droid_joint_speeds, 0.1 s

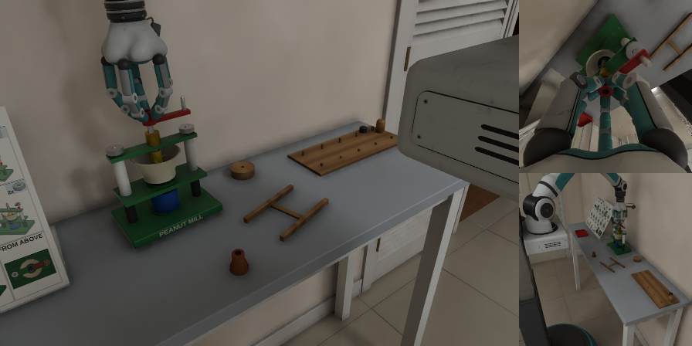R joints -28 46 81 0 52 -148, 618 293 1076, 0 0 -100, -100 8 0, 18, tips 0 -16 147, 15 -5 146, 10 14 146, -11 15 146, -17 -5 147. Torso joints 863. Base. Camera -6 458 1288, 74 -46 -49, -55 -83 -4

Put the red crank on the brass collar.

[0.00, 0.14, -0.05, 0.00, -0.09, 0.00, 0.98, 0.000, 0.000, 0.000, 0.000, 0.000, 0.000, 0.000, 0.000, 0.000, 0.000, 0.000, 0.000, 0.000, 0.000, 0.000, -0.001, 0.000, 0.000, 0.00]
